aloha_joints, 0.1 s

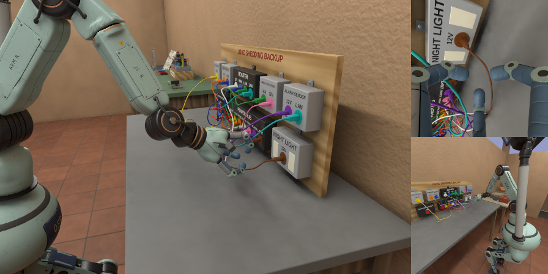R joints 21 23 119 -46 -37 -139, 579 -126 90, 84 11 -53, -54 17 -82, 33, tips 0 -24 133, 21 12 132, -22 12 133. Torso joints 171. Base. Camera 315 -786 424, 22 91 -35, 97 -25 -4
[0.369, 0.400, 2.069, -0.803, -0.652, -2.428, 0.23, 0.000, -0.024, 0.133, 0.021, 0.012, 0.132, -0.022, 0.012, 0.133, 0.171, 0.000, 0.000, 0.000]

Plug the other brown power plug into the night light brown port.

[0.410, 0.311, 2.198, -0.825, -0.696, -2.444, 0.23, 0.000, -0.024, 0.133, 0.021, 0.012, 0.133, -0.022, 0.012, 0.133, 0.171, 0.000, 0.000, 0.000]
